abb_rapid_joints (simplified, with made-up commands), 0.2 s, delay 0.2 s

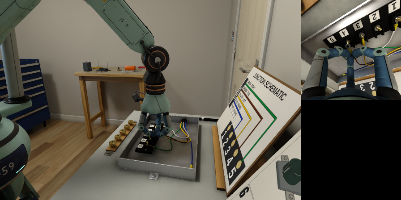R joints -21 38 95 -4 40 -9, 486 197 35, 1 0 -100, 83 55 1, 4, tips 0 -10 132, 10 6 132, -8 3 132. Torso joints 290. Base. Camera 622 -348 343, -26 91 -31, 96 26 -3
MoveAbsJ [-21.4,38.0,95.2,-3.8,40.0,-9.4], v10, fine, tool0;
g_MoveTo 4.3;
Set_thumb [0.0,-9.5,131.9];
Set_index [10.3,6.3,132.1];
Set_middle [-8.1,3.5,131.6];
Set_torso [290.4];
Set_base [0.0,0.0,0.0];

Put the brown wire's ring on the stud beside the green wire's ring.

MoveAbsJ [-21.4,39.0,95.2,-3.9,39.0,-9.3], v30, fine, tool0;
g_MoveTo 0.0;
Set_thumb [0.0,-8.4,130.6];
Set_index [5.9,3.4,129.6];
Set_middle [-4.7,3.2,129.6];
